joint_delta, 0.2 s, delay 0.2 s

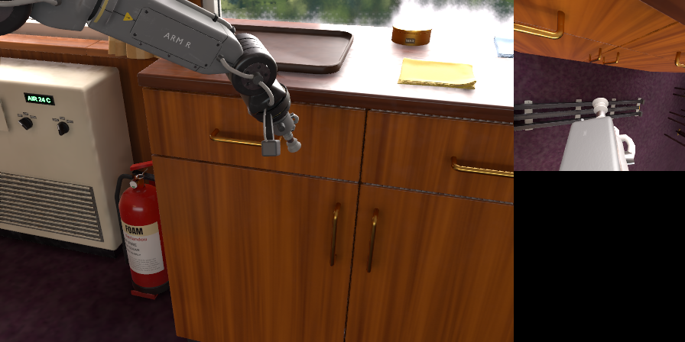R joints -24 61 19 63 -6 31 -81, 629 425 111, 28 41 -87, 85 32 42, 40. Torso joints 438. Camera 807 -354 525, -26 82 -50, 96 29 -2

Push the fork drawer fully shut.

done
